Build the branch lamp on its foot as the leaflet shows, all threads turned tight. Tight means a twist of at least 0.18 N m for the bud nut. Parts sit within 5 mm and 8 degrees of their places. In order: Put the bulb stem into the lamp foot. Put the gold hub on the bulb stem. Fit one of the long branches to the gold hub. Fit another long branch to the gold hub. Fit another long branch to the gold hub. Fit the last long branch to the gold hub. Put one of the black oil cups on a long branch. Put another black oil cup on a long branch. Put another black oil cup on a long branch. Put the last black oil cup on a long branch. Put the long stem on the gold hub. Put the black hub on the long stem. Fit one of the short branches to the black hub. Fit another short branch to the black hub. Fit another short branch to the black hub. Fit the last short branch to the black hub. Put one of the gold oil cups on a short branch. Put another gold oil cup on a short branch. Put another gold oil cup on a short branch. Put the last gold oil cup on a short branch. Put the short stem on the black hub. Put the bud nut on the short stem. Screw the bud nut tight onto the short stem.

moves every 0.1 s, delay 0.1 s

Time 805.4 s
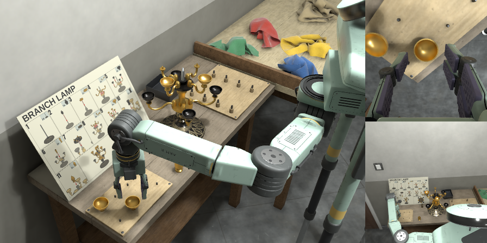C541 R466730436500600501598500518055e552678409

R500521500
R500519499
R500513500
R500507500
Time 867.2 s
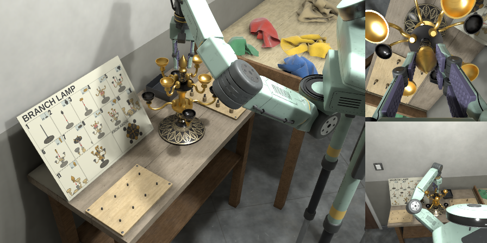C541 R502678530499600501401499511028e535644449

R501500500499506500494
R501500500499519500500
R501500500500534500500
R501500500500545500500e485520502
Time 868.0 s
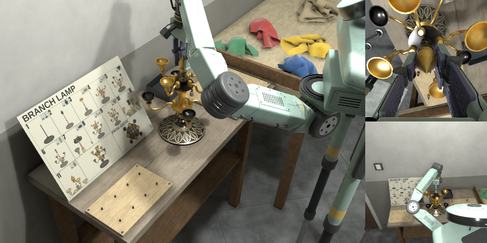C541 R502678529499600501448499586028e528653450

R500500500500553500500e500499501
R500500500499553500500e500499501
R500500501499553500500e500500501
R500500501500554500500e499501502
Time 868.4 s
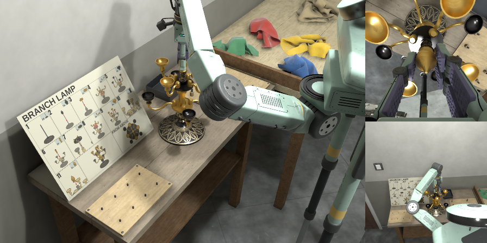C541 R502678529500600500523500597028e527655451

R500500501500553500500e502497499
R500500501500552500500
R500500501500553500500e500499501
R501500502500554501500e501498501
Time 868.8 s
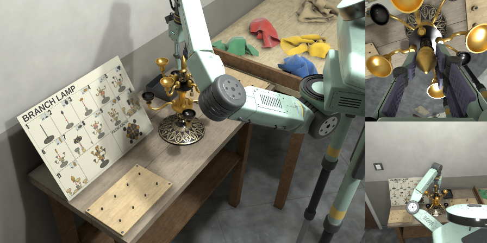C541 R502678529500600500584500554028e527656451

R501500502500553501500e502496500
R501500502500553500500e498501502
R501500502500553500500e499500501
R501500502500553500500e501498501
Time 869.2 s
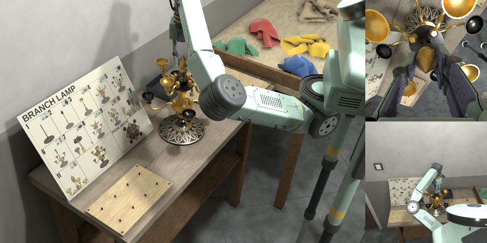C541 R502678529500600500596500470028e527656451

R501500502500553500500e500499501
R502500502500554500500e500500501
R502500502500555500500e499501501
R502500501500553500500e501498500
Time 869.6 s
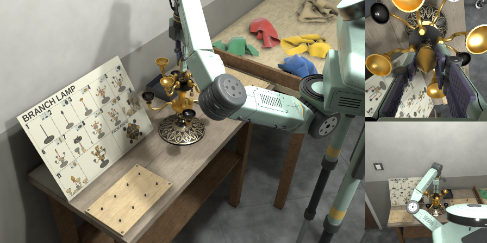C541 R502678529500600500556500417028e527655451

R502500501500553500500e499502500
R502500501500554500500e500499500
R502500501500554500500e500500500
R502500501500553500500e501498500
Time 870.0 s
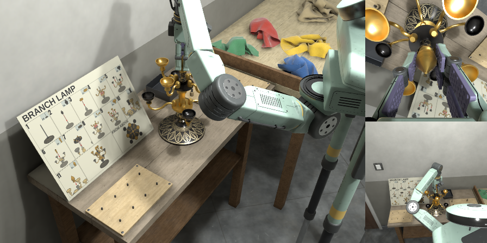C541 R502678529499600500473500404028e527655451

R502500501499551500500
R502500500499544500500
R502500500499534500500e495508503
R502500500500518500500
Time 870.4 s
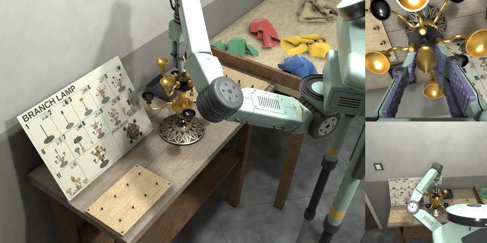C541 R502678529499600500421500439028e525659452

hold
hold
R500500500500500500500
hold
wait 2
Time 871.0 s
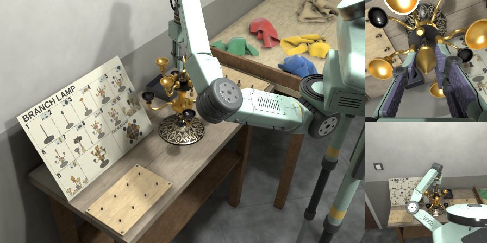C541 R502678529499600501417500444028e525659452

R500500500500500500510
R500500500500500500507
hold
hold
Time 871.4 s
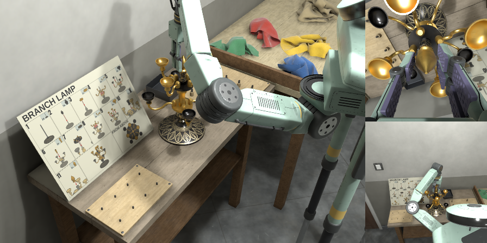C541 R502678529499600501417500444035e525659452

hold
R501500500500490500500
R501500500500476499500
R501499500500462499500
R501499500500453500500
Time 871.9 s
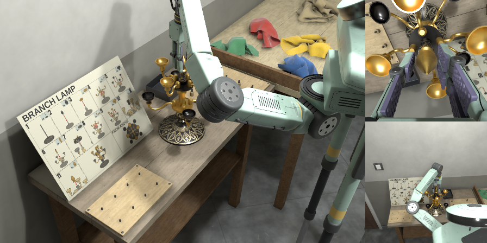C541 R502678529499600500427500431035e526657452

R500500500500449500500
R500500500500446500500e515478496
R500500500501446500500
R500500500501447500500e507490498
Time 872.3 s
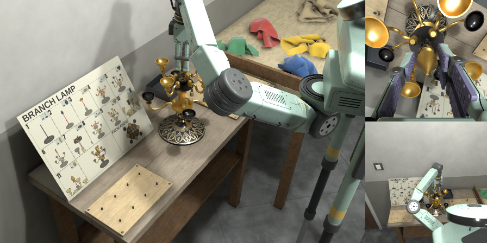C541 R502678529499600500500500400035e532647450

R500500500501446500500e500499500
R499500500500447500500e500500500
R500500500500447500500e499502500
R500500500501448500500e501499500
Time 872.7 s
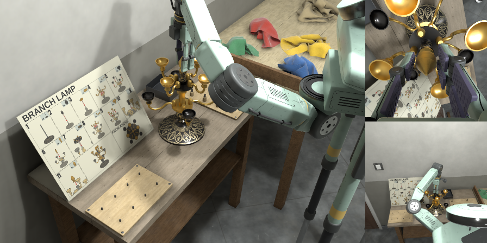C541 R502678530499600500563500423035e533647450

R500500500501448500500e500500499
R500500500500446500500e500501500
R500500500500447499500e501499500
R500500500500447500500e500501500
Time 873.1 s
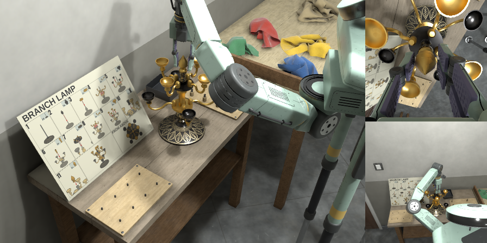C541 R503678530500600500600500498035e533647450

R500499500500447500500e501499499
R500500500501448500500e500501499
R500500500501447500500e497505499
R500500500500446500500e498503500
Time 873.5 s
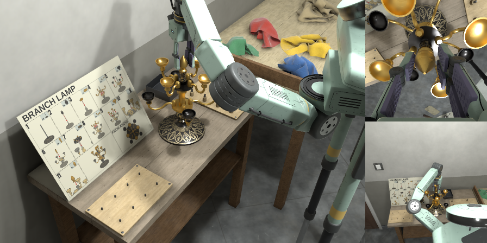C541 R502678530500600501573500568035e532647449

R500500500500447500500e499501501
R500500500500447500500e500500500
R500500500500451500500e500500500
R500500500500458500500e502497499
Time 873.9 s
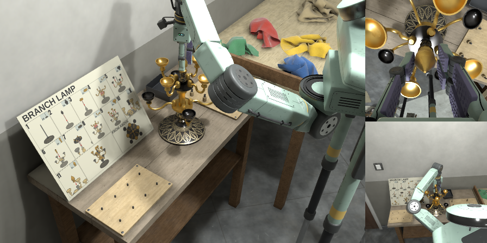C541 R503678529499600500514500599035e532648450

R500500500501471500500e501499499
R500500500501486500500
hold
R500500500500500500488
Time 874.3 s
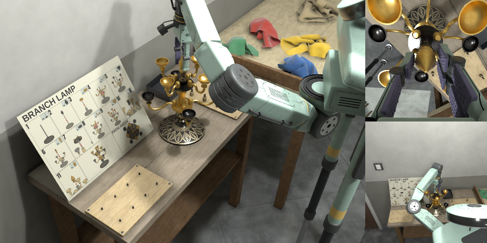C541 R502678530499600501470499596035e533647449

hold
hold
hold
hold
